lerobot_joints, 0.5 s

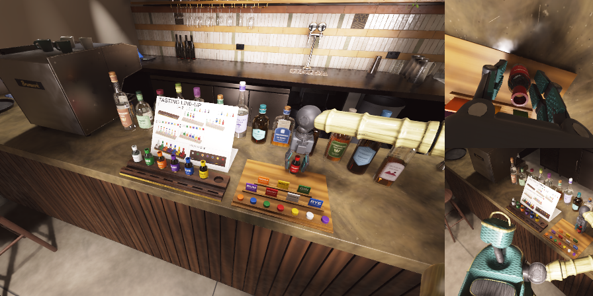R joints 119 73 55 106 96 81 -116, 663 -508 60, -1 0 -100, -56 -83 1, 56. Torso joints 672. Base. Head -16 36. Camera 135 -25 616, 78 -22 -59, -27 -96 0
{"j1.pos": 118.7, "j2.pos": 73.4, "j3.pos": 54.7, "j4.pos": 106.3, "j5.pos": 95.6, "j6.pos": 81.1, "j7.pos": -115.7, "grip.pos": 50, "t1.pos": 672.2, "forward.pos": 0.0, "left.pos": 0.0, "turn_left.pos": 0.0, "pan.pos": -15.7, "tilt.pos": 36.1}

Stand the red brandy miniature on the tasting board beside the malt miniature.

{"j1.pos": 119.0, "j2.pos": 73.3, "j3.pos": 54.8, "j4.pos": 106.4, "j5.pos": 95.8, "j6.pos": 81.4, "j7.pos": -115.6, "grip.pos": 22, "t1.pos": 672.4, "forward.pos": 0.2, "left.pos": 0.0, "turn_left.pos": 0.0, "pan.pos": -15.7, "tilt.pos": 36.1}
